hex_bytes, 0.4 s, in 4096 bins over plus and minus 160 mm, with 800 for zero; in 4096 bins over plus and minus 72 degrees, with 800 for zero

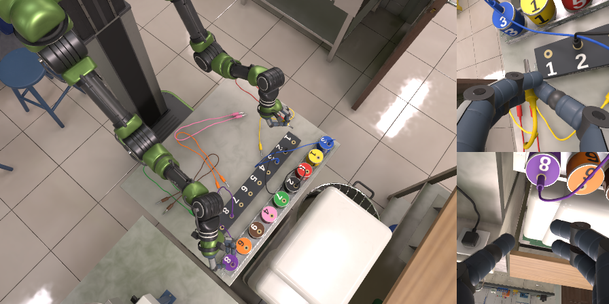R 0 1147 29, 39 85 -36, 44 17 88, 36, tips 0 -27 146, 12 26 147, -12 26 146. L 230 1192 551, 58 80 -12, -74 46 -49, 0, tips 0 10 145, 12 1 144, -12 -13 147. Base. Camera 1369, 1 94 33, 100 -1 0

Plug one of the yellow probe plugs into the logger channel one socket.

7FF7FF806800800800B6A8008008008008008008008008009327068BF72D629450FFF8007917CE8008567CE8008517D7800800800
